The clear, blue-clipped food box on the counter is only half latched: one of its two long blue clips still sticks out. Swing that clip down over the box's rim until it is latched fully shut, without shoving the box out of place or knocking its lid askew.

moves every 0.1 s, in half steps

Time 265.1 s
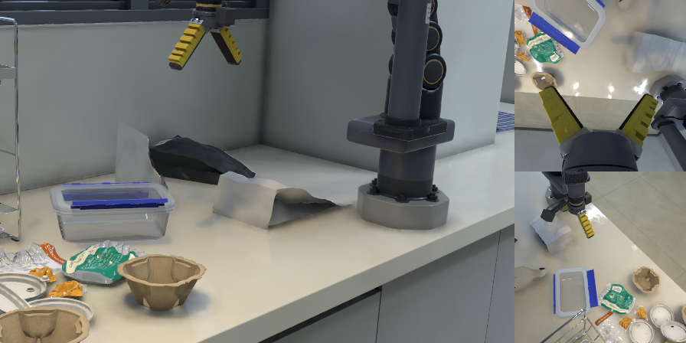C514 R486543588499600500565501576088e522465605

R500500500500500500460
R488510490503506503460
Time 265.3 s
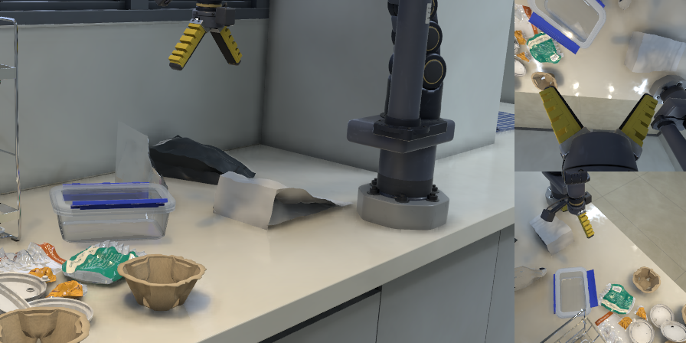C514 R486543588499600500565501576082e522465605

R473522474507516504460
R457536461509524505460
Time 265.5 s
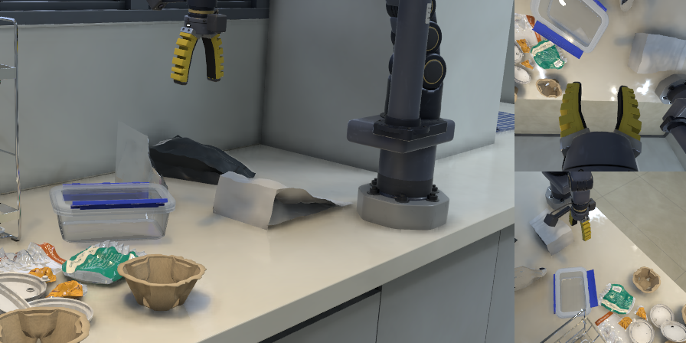C514 R482546584498600504571499571044e520468601

R448548453510526506460
R442554450509526508465
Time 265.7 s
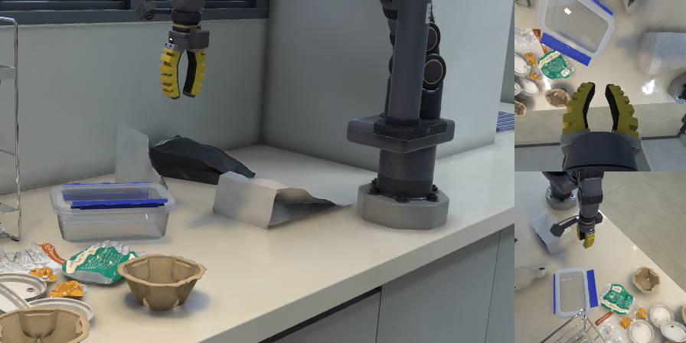C514 R476552579496600508577498563005e516474594

R444558452509526508500
R448562453510524506500
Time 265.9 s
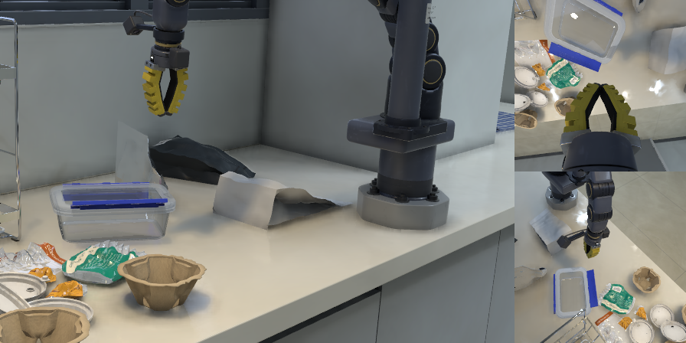C514 R470558573494599512583498556000e510481588

R451566455510524506500
R453572460509526508500
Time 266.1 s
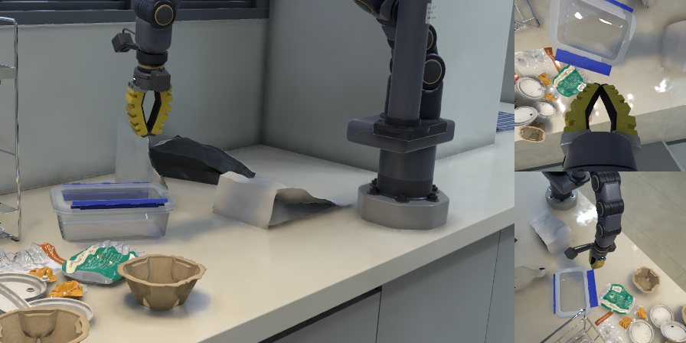C514 R465566568494598517588498548000e505490583

R456576465509526508500
R465570473509524508500
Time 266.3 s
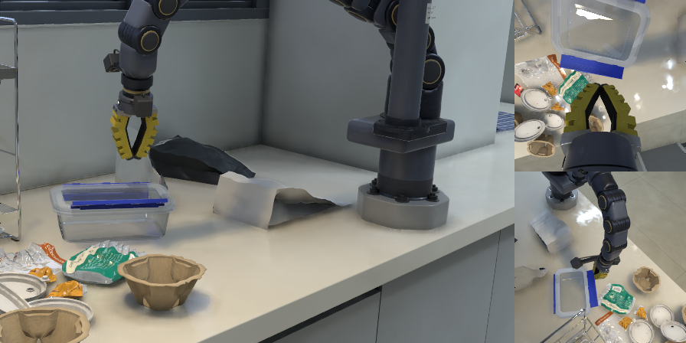C514 R461574565493598521592498539000e500501580

R476558482509522508500
R485538490506516505500
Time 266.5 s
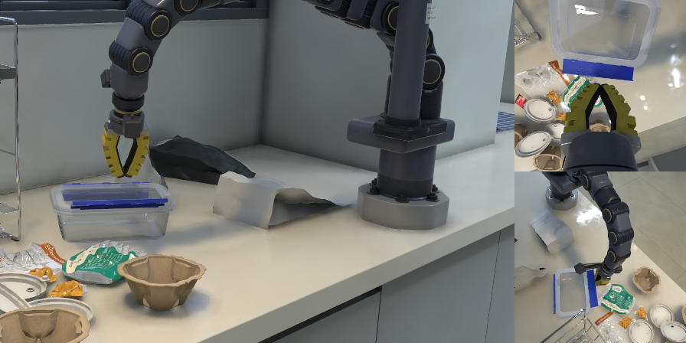C514 R458580563493597524595499532000e497510578

R495516496
hold
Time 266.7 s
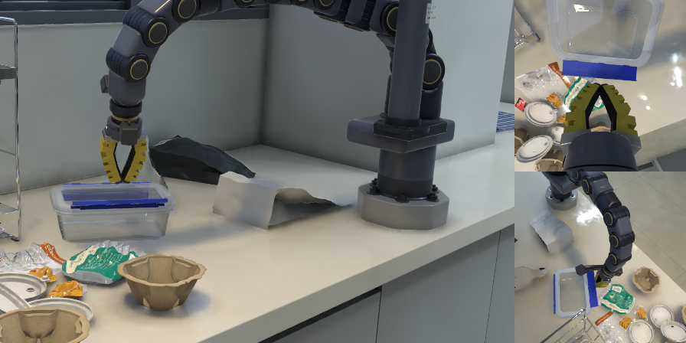C514 R458581563493597525595499530000e496512577

hold
R500502500
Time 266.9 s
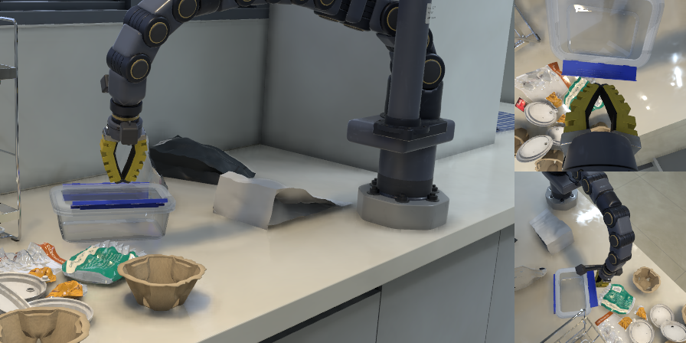C514 R458581563493597525595500530000e496512577

R499518502499500502500
R499536504499502502500
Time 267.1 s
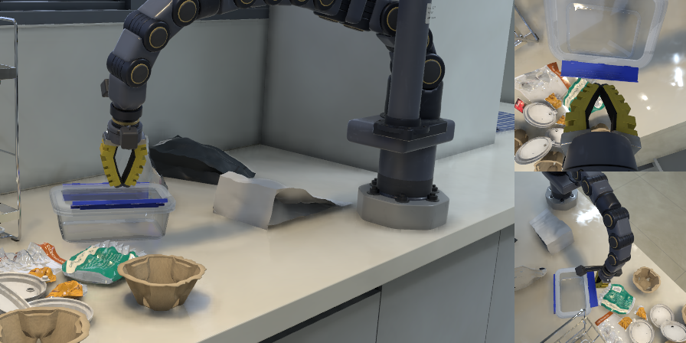C514 R458583563492597525595500530000e496513577

R499542504
R498538499
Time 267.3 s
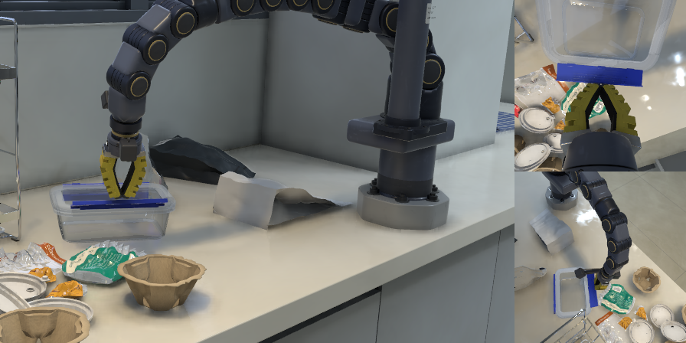C514 R458588563492597524596500529000e495516577

R501534496
R501532496
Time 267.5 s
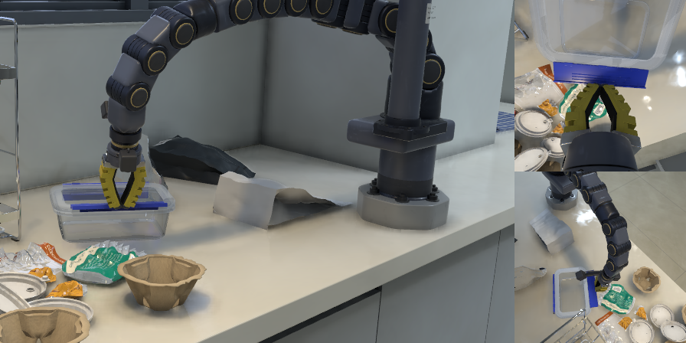C514 R458591563492597524596500530000e495519577

R501530498
R502526501
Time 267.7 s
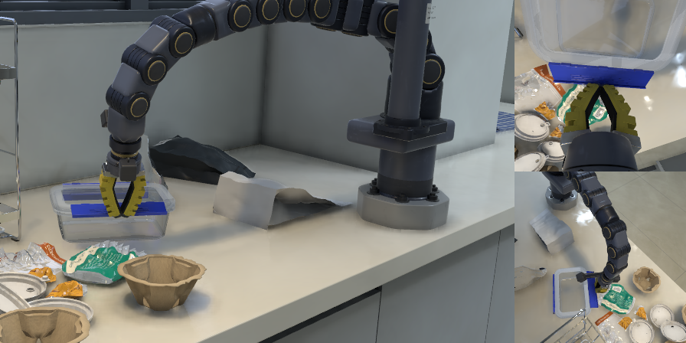C514 R458595563492597524596500530000e495522577

R499520504
R496516507
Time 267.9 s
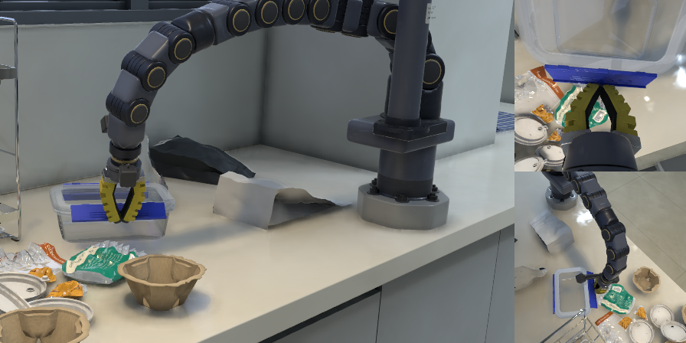C514 R458597563492597524596500530000e494523577

R497512510
R497508510
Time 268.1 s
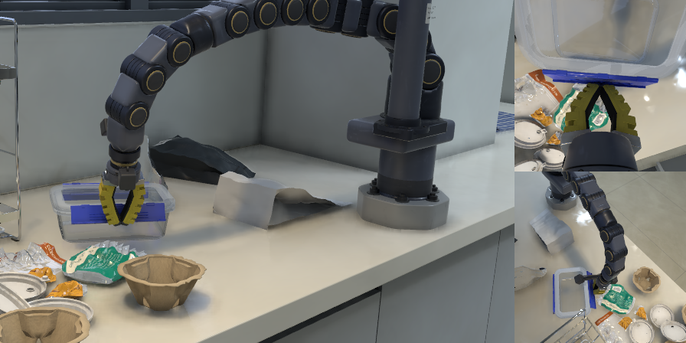C514 R458598564492597524596500530000e494524577

R497506510
R498504509
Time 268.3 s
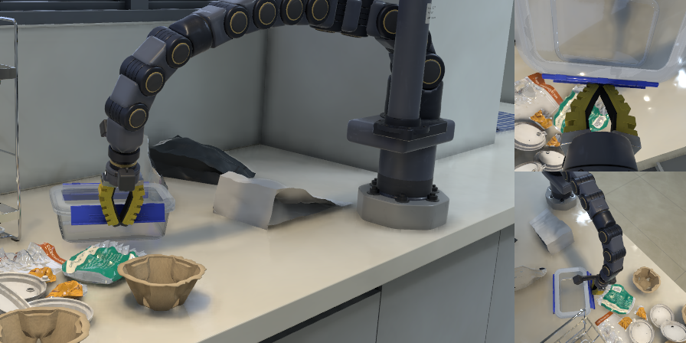C514 R457598565492597524596500530000e494524578

R498502509
R497502510
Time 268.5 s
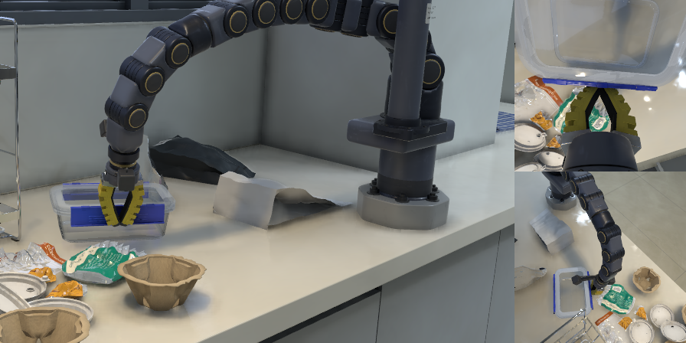C514 R457599566492597524596500530000e493524578

hold
R500500503
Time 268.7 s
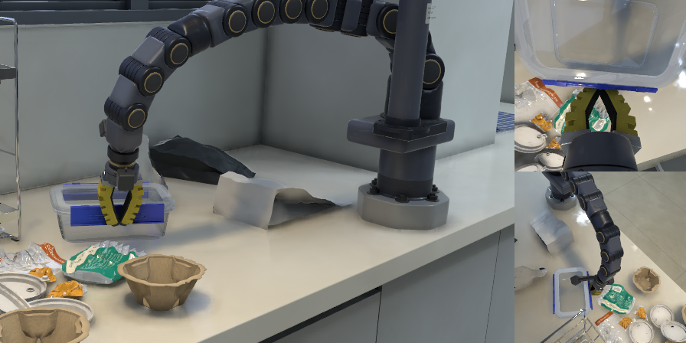C514 R457599567492597524596500530000e493524579

hold
hold
R505492488
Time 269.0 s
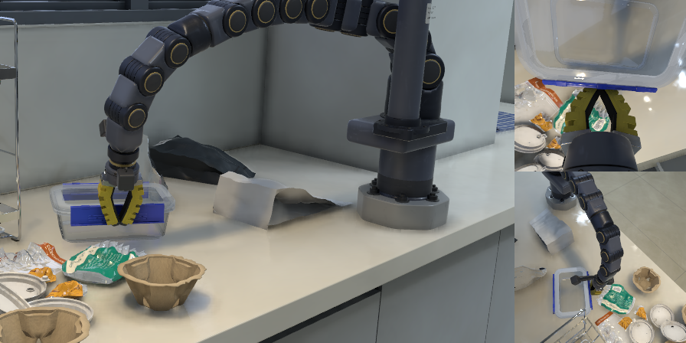C514 R457598567492597524596500529000e493524579

R508482475
R508462470
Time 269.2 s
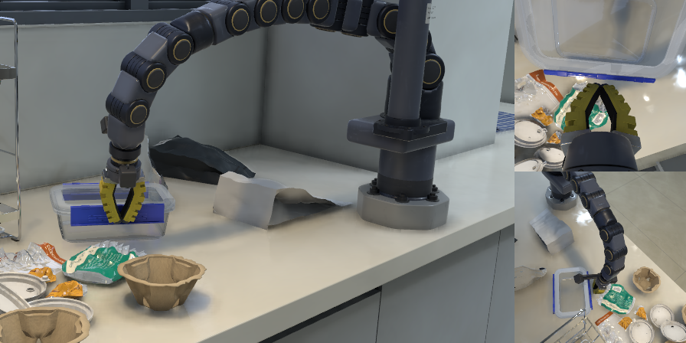C514 R458596564492597524596500530000e494523577

R505438473500500500540
R505418478502500501540
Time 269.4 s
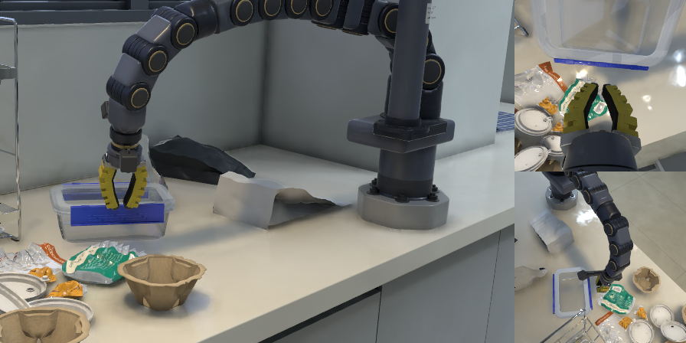C514 R458588561492597525596500529018e495520576

R504410483500500500540
R505418485500500500540
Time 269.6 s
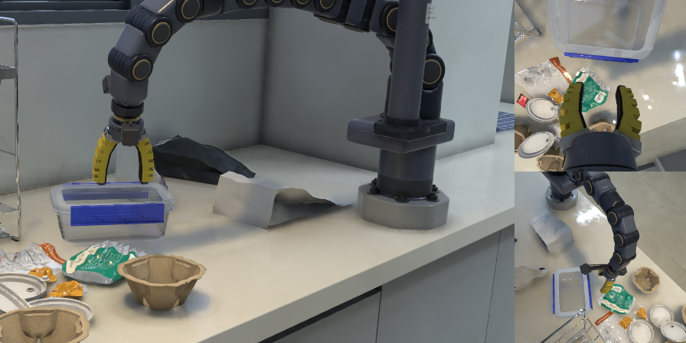C514 R459578559492597524596501529053e497513576

R503434490500500500540
R502460494500500500524
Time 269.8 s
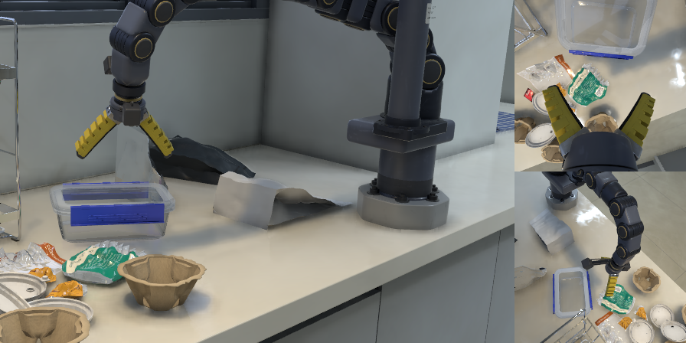C514 R459573558492597524596501530085e498509575

hold
hold
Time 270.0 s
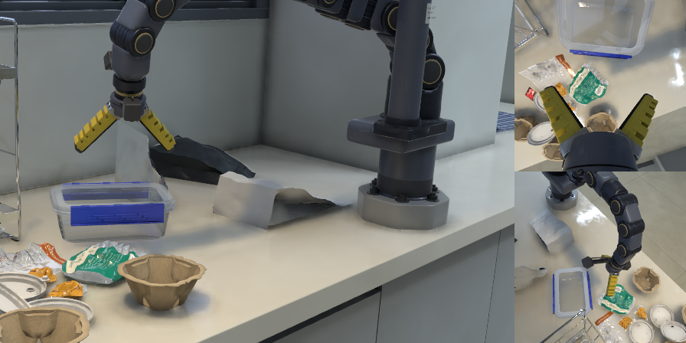C514 R460571558492597524596501529088e498508575

hold
hold
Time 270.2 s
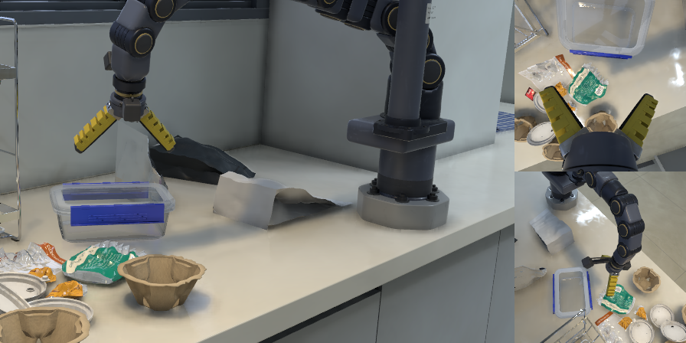C514 R459571558492597524596501529088e498508575

hold
hold
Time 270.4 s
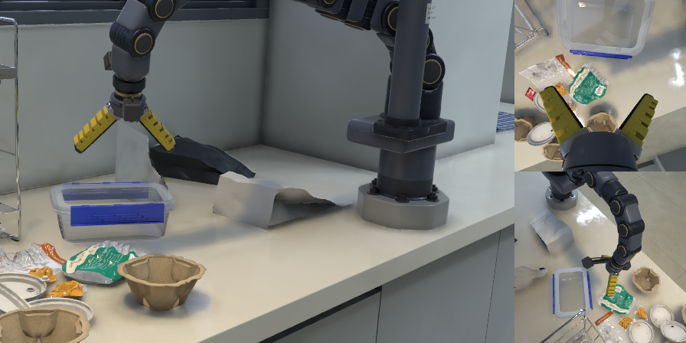C514 R459571558492597524596501529088e498508575

hold
hold
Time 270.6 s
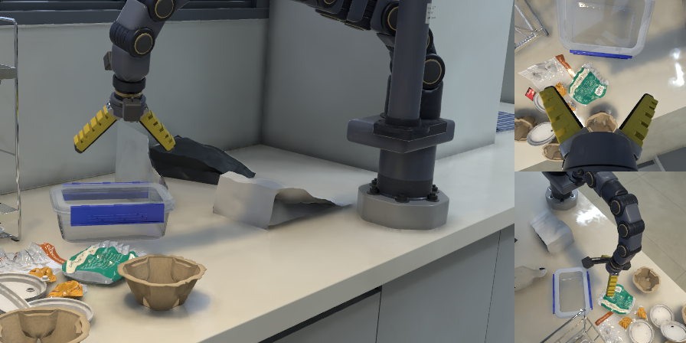C514 R459571558492597524596501529088e498508575

hold
hold
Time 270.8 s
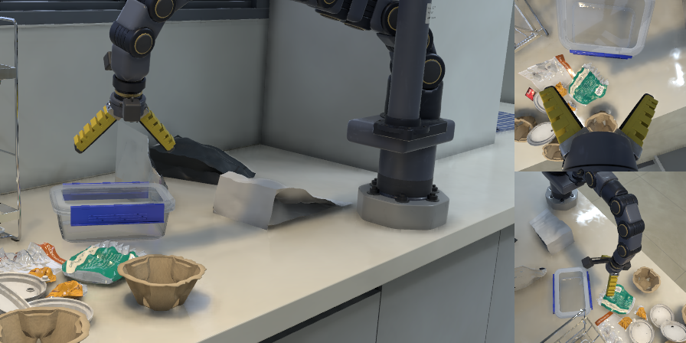C514 R459571558492597524596501529088e498508575

done
